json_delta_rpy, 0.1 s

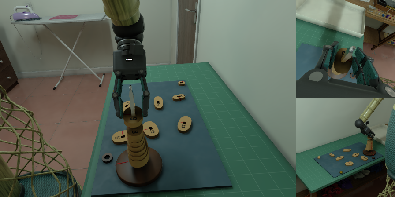R 635 -251 223, -4 -71 -70, -100 5 0, 47. Camera 653 -638 498, 5 84 -54, 99 -9 -5

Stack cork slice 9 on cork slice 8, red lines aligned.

{"arm": {"position": {"x": -0.1, "y": -0.2, "z": -7.3}, "grip": 0.37}}
